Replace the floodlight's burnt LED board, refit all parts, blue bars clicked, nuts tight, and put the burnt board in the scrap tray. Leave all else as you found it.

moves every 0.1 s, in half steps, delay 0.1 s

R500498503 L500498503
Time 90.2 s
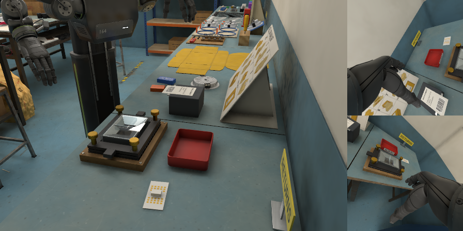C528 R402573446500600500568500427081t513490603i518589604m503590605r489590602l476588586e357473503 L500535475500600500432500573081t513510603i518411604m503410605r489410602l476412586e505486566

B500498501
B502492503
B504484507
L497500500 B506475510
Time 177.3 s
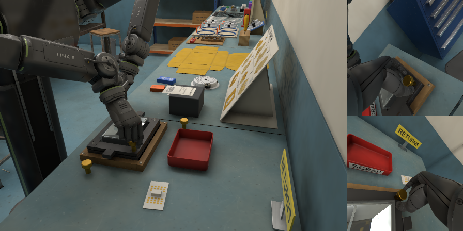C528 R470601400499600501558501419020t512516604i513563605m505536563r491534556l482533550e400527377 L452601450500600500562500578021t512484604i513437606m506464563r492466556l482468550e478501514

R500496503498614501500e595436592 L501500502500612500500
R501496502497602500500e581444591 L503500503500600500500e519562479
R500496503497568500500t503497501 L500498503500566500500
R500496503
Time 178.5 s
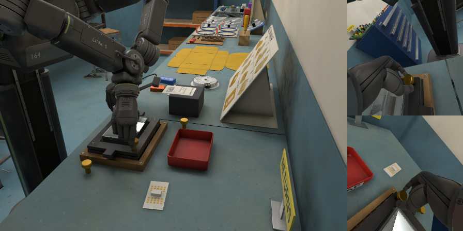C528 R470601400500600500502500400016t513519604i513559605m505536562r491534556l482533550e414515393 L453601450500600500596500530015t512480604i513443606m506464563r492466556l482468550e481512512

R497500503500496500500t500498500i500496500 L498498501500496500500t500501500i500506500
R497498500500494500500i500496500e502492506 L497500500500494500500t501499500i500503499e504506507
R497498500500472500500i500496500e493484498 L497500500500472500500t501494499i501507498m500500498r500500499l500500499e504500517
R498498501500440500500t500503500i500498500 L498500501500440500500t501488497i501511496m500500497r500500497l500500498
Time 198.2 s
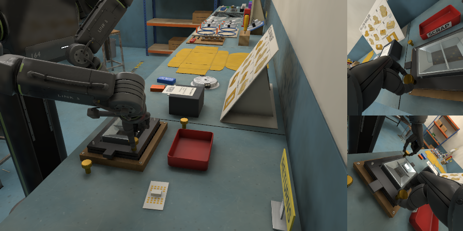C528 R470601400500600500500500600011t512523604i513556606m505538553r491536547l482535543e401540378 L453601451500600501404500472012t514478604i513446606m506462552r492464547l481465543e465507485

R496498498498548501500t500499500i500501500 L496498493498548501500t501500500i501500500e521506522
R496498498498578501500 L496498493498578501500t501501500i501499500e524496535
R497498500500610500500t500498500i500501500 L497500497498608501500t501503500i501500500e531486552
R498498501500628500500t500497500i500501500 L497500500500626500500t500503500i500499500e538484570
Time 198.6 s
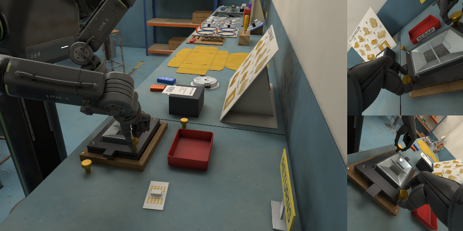C528 R470601400500600499528501596014t512522604i513560606m505538553r491536547l482535543e396539375 L453601450500600500400500501014t514479604i513443606m506462552r492464547l481465543e468507488

R500496503502626499500t500496500i500502500 L495498504500624500500t500505500i500497500e556504592
R499496506503614497500t501495500i500503499m500499504r500498502l500499503 L497498505500612500500t499505500i499494499m500501504r500502502l501502502e566526604
R499496506503602497500m500498506r500499503l500499502 L499498506498602501500t499503500m500502506r500501502l501503503
R498496507503592497500i500501499m500499506r500498506l500499504e509420514 L501500504498592501500t499501500m500501507r500502505l500501503e548528601
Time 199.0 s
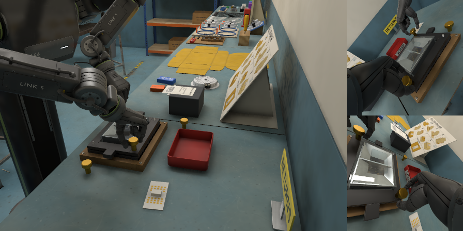C528 R470601399499600499584502555020t512518604i513563606m505537555r491535548l481535544e386530370 L452601449500600501424499564021t514484604i513439605m506463554r492465548l482466544e475506501

R495496507502586499500m500500505r500499504l501498503e504466507 L500500503497588500500t499500500i500499500m500500505l500501502e537524591
R495496507502582499500i500499500l501498503e492520494 L500500503497584500500m500500504l500500502
R500496503502594499500m500500502r500500502l501499502e498552491 L500498500498594501500r500500502
R502498499500614497500 L500498500498612501500l500500501
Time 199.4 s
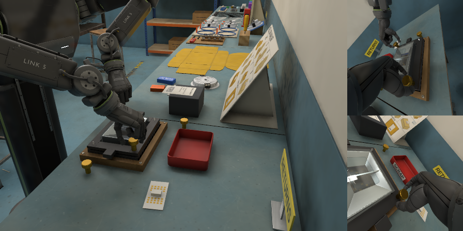C528 R469601400498600500600502508021t512516604i513563605m505537561r491534553l482533548e386522370 L452601450500600501465500594022t513484604i513437605m506464561r492466552l482467547e482510516

R503496497499614496500m500500501r500500502l500500501 L500498500498610501500r500500502l500500501
R503496500497588497500r500500502l500500501 L501498504498586501500l500500501
R501496502497558497500l500500501 L501498504500556500500r500500502l500500501
R498498501500540500500e531498516 L500498503500538500500l500500501
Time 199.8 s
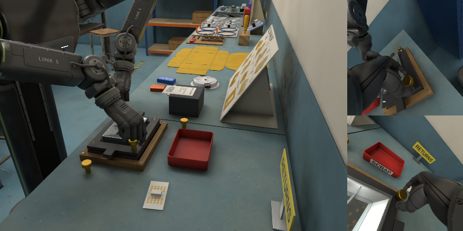C528 R470601400500600500586500449021t512516604i513563605m505537562r491534555l482533549e390530371 L453601450500600500525500597022t513484604i513437605m506464562r492466555l482467548e479502518

R498498501500534500500e528488515 L497498500500532500500l501500501
R498498501500532500500 L499498498498530501500l501500502
R498500501498532501500 L498498501500532500500e494498487
R498498501500532500500 L500500503500532500500l500500501
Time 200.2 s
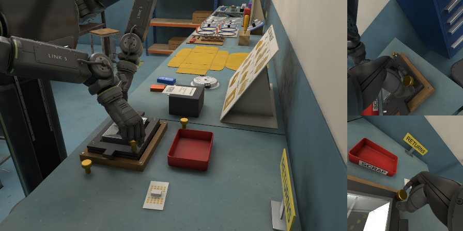C528 R470601400500600500576500435021t512516604i513563605m505537562r491534556l482533550e393529373 L453601449500600500541500591022t513484604i513437605m506464562r492466555l482467550e477500515

R500498503500532500500e526494515 L501500504502532499500
R500500503500550500500e549476534 L500500503502552499500
R500502503500584503500e578450562 L498500501502586499500
R498498501498608501500e595438585 L498500501500610500500
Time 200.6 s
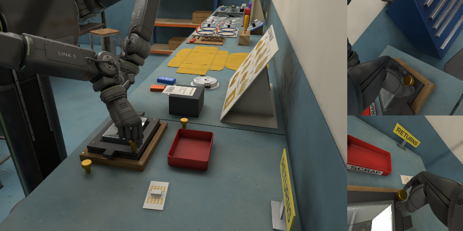C528 R470601400500600501559501419021t512516604i513563605m505537562r491534556l482533550e398528376 L452601450500600500561500579022t513484604i513437605m506464562r492466556l482467550e478501515

R498496501498612501500e592436595 L500500503500612500500e520564478
R500494503497590500500e571452582 L501498502500586500500
R500496503497554500500 L501498504500550500500e514542491
hold
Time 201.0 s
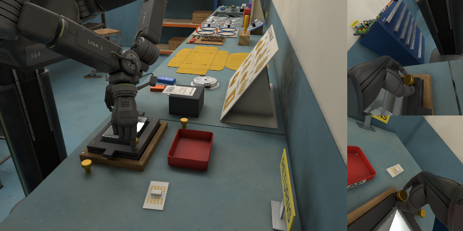C528 R470601400500600500505500400021t512517604i513563605m505537562r491534556l482533550e412518389 L453601450500600500595500532022t513484604i513437605m506464562r492466556l482467550e480509511

hold
hold
hold
R498498501500496500500t500502500i500498500e501494504 L497500500500496500500t500498500i500502500
R497498500500492500500t500504500i500496500e499488506 L497500500500492500500t500496500i500504500e504508505
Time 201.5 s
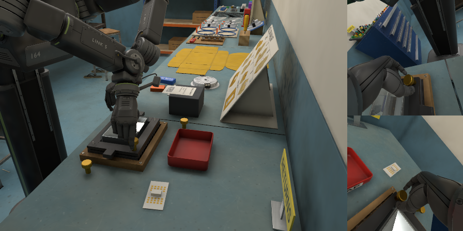C528 R470601400500600500499500400021t512516604i513563605m505537562r491534556l482533550e414516392 L453601450500600500596500527022t513484604i513437605m506464562r492466556l482467550e481511511

Rt500504500i500496500e499488506 Lt500496500i500504500e505508506
Rt500504500i500496500 Lt500496500i500504500
R498498501500496500500t500504500i500496500 L498498501500496500500t500496500i500504500
R498500501500488500500t500499500i500496500e500490503 L497498500500488500500t500499500i500504500e503504510
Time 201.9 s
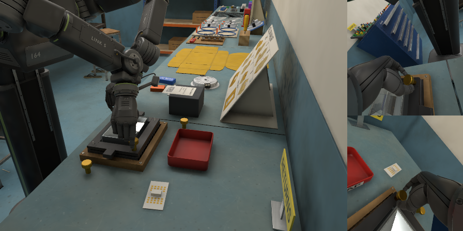C528 R470601400500600500503500400015t513520604i513559605m505537562r491534556l482533550e414514393 L453601450500600500595500530016t513481604i513441605m506464562r492466556l482467550e481511512

R497500500500460500500i500496500 L497498500500460500500t500502500i500504500
R497498500500426500500i500496500 L496498501500428500500i500505500
R496498501501394502500t500503500i500498500e436508433 L497498503500394500500t500498500i500501500
R497498503500378500500t501509499i501493498m500500499r500500499l500500499e409534407 L497498500500378500500t500492499i500506498r500500499l500500499
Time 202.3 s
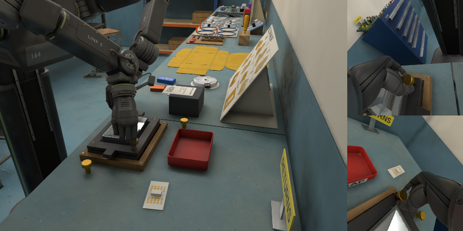C528 R470601400500600500528500404015t513519604i513555606m505537562r491534556l482533550e409512389 L452601449500600500584500554015t513482604i513446606m506464562r492466556l482467550e481507516

R497498503502396499500t501514497i502488496m500500497r500500497l501500498e414552413 L498498501500396500500t501486497i502510496m500500498r500500497l500500498
R497498500500424497500t501514496i502485495e432546437 L499498498498424501500t502483496i502513496m500500497l501500498
R498498501500450497500t500514496i502483495m500500497l501501498e453536459 L498498501499450498500t504483496i502511497l501500498e488480492
R498498501500460497500m500500497r500500498l501500498e463528471 L500498503499460498500t504482496m500500497r500500498l501500498
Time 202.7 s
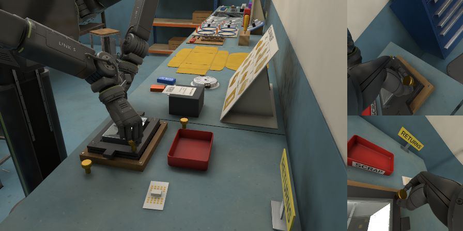C528 R470601400499600500573501432011t514523604i513556605m505537560r491534553l482533548e399518378 L452601449500600500545500589013t511481604i514448604m506464560r492466553l482467549e477500515

R498496501502464499500t499511497i502486496r500500498l500500498e467526476 L498498504502464499500r500500498l500500498
R497498500500464500500t499507498i501490497m500500497r500500498l500500498 L497498503502464499500t504483496i501511496m500500497r500500498l500500498
R498498501500464500500t499505499i501492498r500500498 L497498503500464500500
R497498503500452500500t499507498i502490497m500500498r500500498l500501498e470510483 L497498500500454500500t505484496m500500497r500500498l500500498
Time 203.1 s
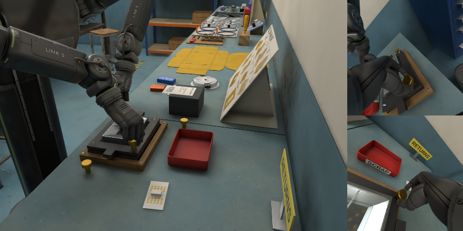C528 R470601400500600500587500450011t513523604i512556606m505537557r492534551l482533546e393522374 L453601450500600500524500597012t511480605i514447605m506464557r492466551l482467546e477499515

R497498503500422500500t499509498i502488497m500500498r500501498 L497498500500422500500
R494500502501396502500t499510497i502486496r500501498e466492487 L496498498500396500500e522548492
R496498501502390499500t500511497i502484495m500501498l500501499 L496498501500390500500m500499499r500499498l500499499e532574494
R497498500502402499500t501511497i503483495r500501499e493488501 L497500503500402500500e530580486
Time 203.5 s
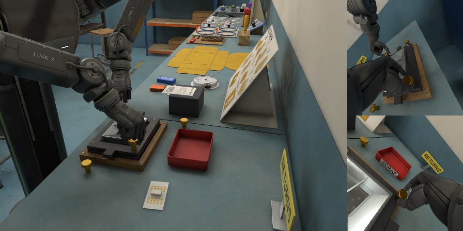C528 R470601400498600499599502487010t512524604i512557606m505537554r492534549l482534544e387522371 L453601449500600500485500599012t511480605i513448605m506464554r492466549l482467544e478501515

R499496498500414497500i503482494r500501499 L495498504500412500500
R499498498500412497500 L496498501500408500500e493534438
R497498500502400499500t500511497r500501499 L494498499500400500500t505485496m500499499r499499499l500499499e474518415
R496498501503386500500i503483495 L493500498502388499500e453490393
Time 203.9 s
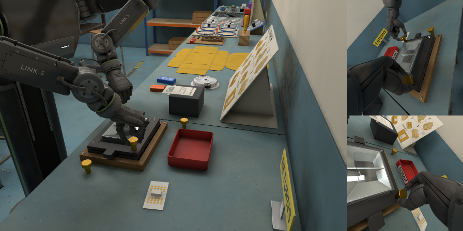C528 R470601400499600498588502547011t514524604i512556605m505538553r492535548l482535543e385527370 L453601450499600500429499571012t512478604i513446605m506463553r492465548l482466544e480512507

R496498501503372500500 L493500498502376499500e429466380
R494498502504368499500 L495498497500370497500e425468388
R494498502504376499500 L495498497500378497500e429474408
R494498502504398502500 L495498497499400498500e447486437
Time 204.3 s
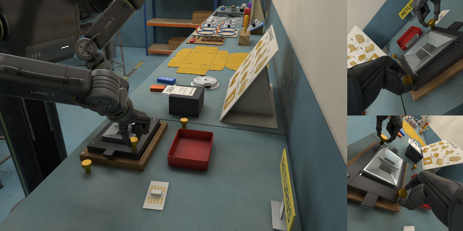C528 R470601400500600498544502590010t514525604i512558606m505538553r492536547l482535543e391537372 L453601450499600500402499517012t513478604i513445605m506462552r491465547l482465543e472508493

R494498502501436502500 L495498497500436500500
hold
hold
hold
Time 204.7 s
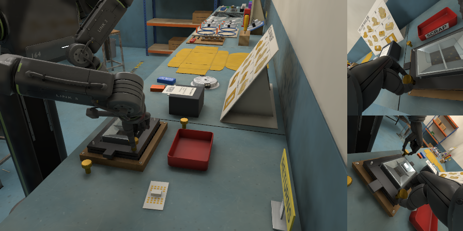C528 R470601400501600500500500600010t511525604i512557606m505538553r492536547l482535543e400540377 L453601450500600501404500472012t513478604i513445605m506462552r491465547l482465543e465507485

Lt503488497r500499500
R497498500500500500500 L497498500500500500500
hold
hold
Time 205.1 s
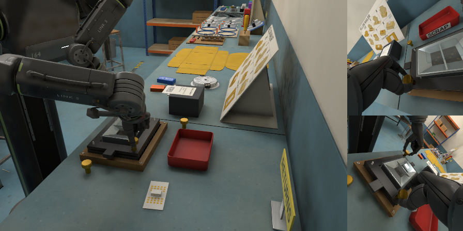C528 R470601400501600500500500600010t511525604i512557606m505538553r492536547l482535543e400540377 L453601450500600501404500471012t513478604i513445605m506462552r491464547l482465543e465507485

R496498501 Lt502487496i503516495
hold
R496498501498504501500t501505499i501491498 L496500498498504501500t501494498i501508498
R494498499500510503500t500501500i500501500 L496500495498510501500t500500501i499500500
R494498499500532503500t500499500 L495500494498532501500t500501500i499499500e514506514
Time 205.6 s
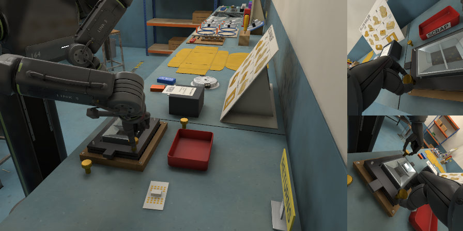C528 R470601400502600500501500600011t511524604i512558606m505538553r492536547l482535543e400540377 L453601450500600501404500472013t514478604i513444605m506462552r491464547l482465543e465507485

R494498499500562503500t500498500i500501500 L496500495498562501500t500502500i500499500e524504529
R496498501501594502500t500497500i500501500 L497500497498596501500t500503500i500499500e525488542
R498498501501620502500t500497500i500501500 L497498500498620501500t500503500i500499500e532482560
R498498504502628499500t501494500i501503499m500499504r500498502l500500502 L497498503498626501500t500505500i501496500m500501504r500502502l500500502e552498584
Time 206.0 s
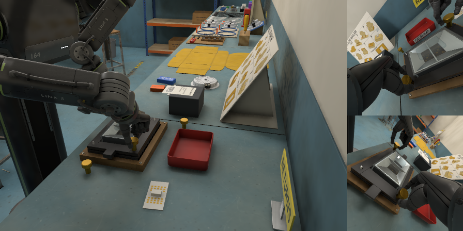C528 R470601399500600499537501593015t511522604i512562606m505538553r492536547l482535543e394538373 L453601449500600501400499510016t513480605i512442606m506462552r491464547l482465543e468506489

R498496504502620499500i501502499m500500505r500497503l500499503 L497498505498618501500m500501505r500502503l500501503e567524603
R501496507503608497500m500500505r500499505l500498505 L499498506497606500500t499502500m499500505r500502506l500502505
R498496507503596497500i500499500m500500505r500500503 L501500504497598500500m499500505e545520595
R496496508503588500500m500499504r500500502l500500502e510438512 L500500503499590498500m500500504l500500502e538522593
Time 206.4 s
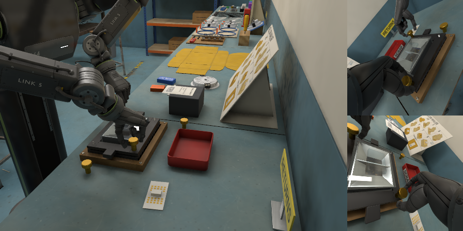C528 R470601399499600498587501549021t512517604i513564605m505538558r492534551l482533547e385528369 L452601449500600501428499570022t513484604i513438606m505463558r492466552l481467547e477507503

R495496507503584500500t501499500m500499503r500500502l501500501e498492501 L500500503500586500500m500501504r500500502l501500501e537532594
R498498504502586499500l501500501e491546489 L500498503498586501500r500500502l501500501
R502498499499604498500t501499501m500500501r500500502 L500498500498602501500
R503496497497618497500r500500502l500500501 L500498500498614501500l500500501
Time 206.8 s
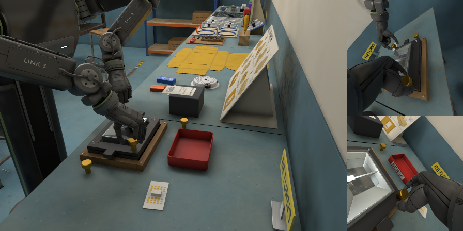C528 R469601400498600500600502502021t513516604i513563605m505536562r492534553l482533549e385523370 L452601450500600501472499596021t513484605i513437606m505464562r492466555l482467549e482510518

R502494499499602496500l500500501 L501498502498598501500r500500501l500500501
R503496500499572496500 L501496502498568501500
R500498500499544498500 L501496502498542501500
R498500501500532500500e527496514 L500498500500532500500
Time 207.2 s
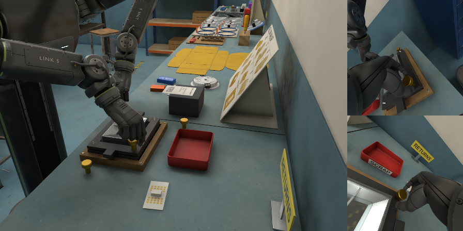C528 R470601400500600500585500448021t513516605i513563605m505537562r492534555l482533550e390530372 L452601450500600500526500596021t513484605i513437606m505464562r492466556l482467550e479502518

R498500501500528500500 L500500500500528500500
R498498501500528500500e524488514 L499498498498528501500
R498498501498528501500 L498498501500528500500e493496485
R498498501498528501500 L500500503500528500500
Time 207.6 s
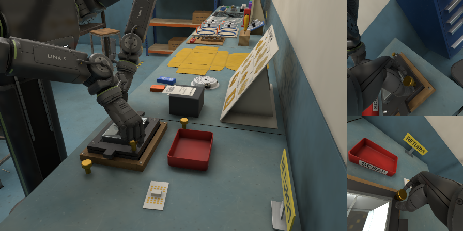C528 R470601400500600500575500434021t513516605i513563605m505537562r492534555l482533550e394528374 L452600449500600499542501591021t513484605i513437606m505464562r492466556l482467550e477499515

R498498501498528501500 L499502506502528499500
R500498503500532500500e528488518 L501502504502532499500
R500500503500562500500e560466544 L498500501502562499500
R500500503500596500500e587442573 L497498500500596500500
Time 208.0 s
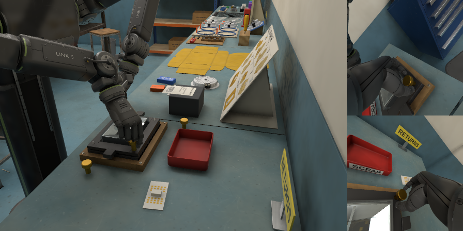C528 R470601400500600500564501423021t513516605i513563605m505537562r492534555l482533550e397528375 L452601450500600500556500583021t513484605i513437606m505464562r492466556l482467550e477500515

R498500501498612501500e596438590 L498498501500614500500e518554475
R498496501498606501500e585442593 L500500503500606500500e523566484
R498496501498574501500 L503500503500572500500
R498496501497540500500e532480541
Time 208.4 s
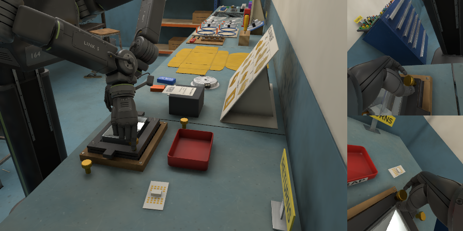C528 R470601400500600501511501401021t512516605i513563605m505537562r492534555l482533550e410519387 L452601449500600500593500537021t513484605i513437606m505464562r492466556l482467550e480507511

L498498501
R497498500500504500500
L496498501500500500500
hold
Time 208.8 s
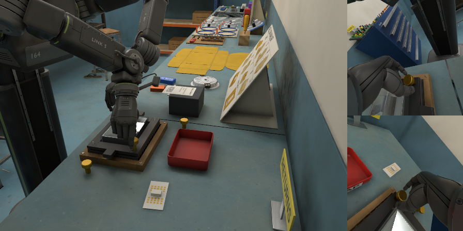C528 R470601400500600500499500400021t513516605i513563605m505537562r492534555l482533550e414516392 L452601450500600500596500528021t513484605i513437606m505464562r492466556l482467550e481510511

hold
R498498501
Rt500503500i500498500 L498498501t500497500i499504500
R500498503500496500500t500506500i500495500 L498498501500498500500t500495500i499506500
R500498503500492500500t500506500e504492507 L501498502500494500500t500495500i500506500e505506509
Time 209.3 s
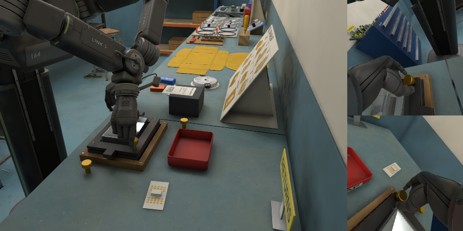C528 R470601400500600500499500400019t513517605i513562605m505537562r492534555l482533550e414516392 L452601450500600500596500528019t513483605i513439606m505464562r492466556l482467550e481510511

Rt500506500i500495500e505490509 Lt500495500i500507500e505508509
R500498503t500501499i500495500 L500498503500494500500t500501500i501507500
R498498501500496500500i500495500
R498498501500490500500t500502500i500499500e501490504 L498500501500490500500t501494499i501507498r500500499e505504512
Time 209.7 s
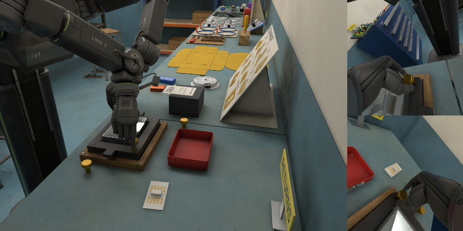C528 R470601400500600500503500400013t513521605i513557606m505537562r492534555l482533550e414514393 L453600450500600500595500531014t512481605i513445606m505464562r492466556l482467550e481511512

R498498501500464500500t500508498i500495498e489482493 L500500500499464498500t501487497i502512495m500500498r500500498l500500498e504498520
R498498501500430500500t501515497i501490497m500500497r500500498l500500498 L498500501499430498500t501483496i502516494m500500497r500500497l501500498
R498500501500396500500t501517495i502486495e439504436 L498498501500396500500
R497498503502378499500r500500497l501500498e412536407 L497498500500378500500t502485496m500500497r500500498l501499498
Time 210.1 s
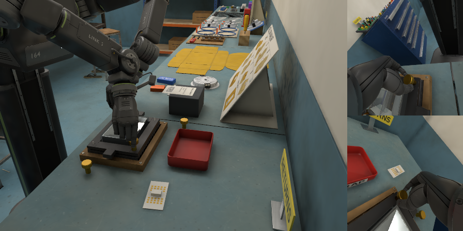C528 R470601400499600500527500404011t513522604i512556605m505537561r492534554l482533549e410512390 L453601450500600500585500552012t512479604i513446605m505463560r492466553l482467548e481508516

R497498500500394497500m500500497l501501498e412550410 L498498501500394500500r500500498
R497496500500424497500r500500498e432546434 L497496500498424501500t504484496m500500497r500500498l500500498
R497498500499450498500t500514496i502485496m500500497r500500498l500500498 L498498501498450501500e488478492
R498498501499462498500m500500497r500500498l500500498e466528471 L500498503500462500500m500500497r500500498l500500498e496492498
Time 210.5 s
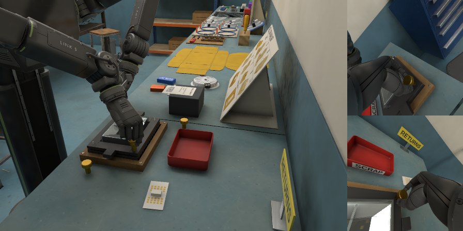C528 R470601400499600500575501433010t514523604i512556605m506537557r492534551l483534547e398518377 L453600449500600500544500590012t510480605i513448605m505463557r492466551l482466546e477499515

R498498501500466497500 L498500504502466499500
R497498500502468499500m500500498r500500498l500500498e472528479 L497498503502466499500
R499498498502468499500 L497498503502468499500i502514495m500499498r500499498l500499499
R499498498500468500500 L497498503500468500500
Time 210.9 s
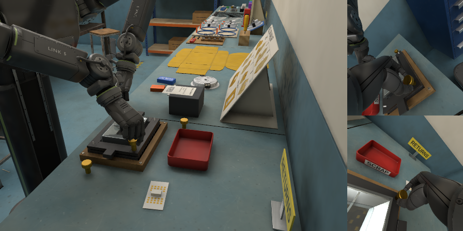C528 R470601400500600500585500448010t513523604i512556605m506537554r492534550l482534545e394521375 L453601450500600500527500596012t511479605i513447605m505463555r492466550l482466544e477499516

R498498501500456500500m500501499r499501499l500501499 L497498503500456500500
R497498500500424500500e465506483 L497498500498424501500e519536507
R496500501500396500500 L497498500498396501500e533572512
R496498501502392499500 L496498501500392500500e537592503
